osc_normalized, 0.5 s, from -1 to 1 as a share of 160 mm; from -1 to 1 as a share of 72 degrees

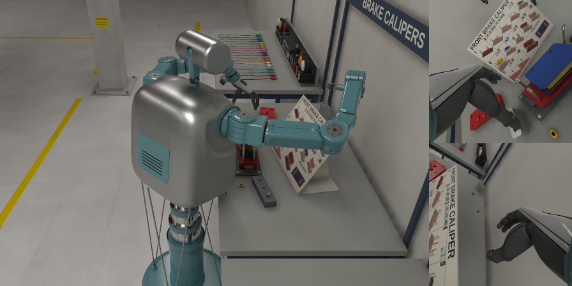R 578 -392 318, 0 0 -100, 98 17 0, 59, tips 15 10 125, 24 84 125, 6 84 125. L 510 114 202, -2 2 -100, -57 82 3, 96, tips 15 12 123, 24 -105 124, 7 -105 125. Base. Camera -858 -985 1074, 62 58 -53, 69 -72 1

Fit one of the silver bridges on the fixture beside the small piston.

[0.000, 0.000, 0.000, 0.000, 0.000, 0.000, -0.22, 0.000, 0.000, 0.000, 0.000, 0.000, 0.000, 0.000, 0.000, 0.000, 0.243, 0.281, -0.409, -0.015, -0.009, -0.053, -1.00, 0.000, 0.000, 0.000, 0.000, 0.000, 0.000, 0.000, 0.000, 0.000, 0.000, 0.000, 0.000]
